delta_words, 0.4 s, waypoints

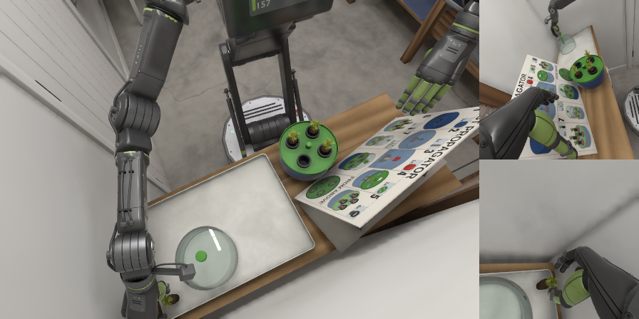R -247 707 -75, 0 100 0, -17 0 -98, 39, tips 15 20 124, 24 74 125, 6 74 125, -10 40 66, -21 39 60. L 366 593 405, 1 100 -1, 61 0 80, 96, tips 15 12 123, 21 -106 124, 4 -106 125, -13 -107 122, -28 -104 102. Base. Camera 811, -9 93 37, 100 9 0

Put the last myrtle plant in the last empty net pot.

R down 56 away 1 tipaway 0t500500500r500500499l500500500 L right 0 tipaway 0 B500500500
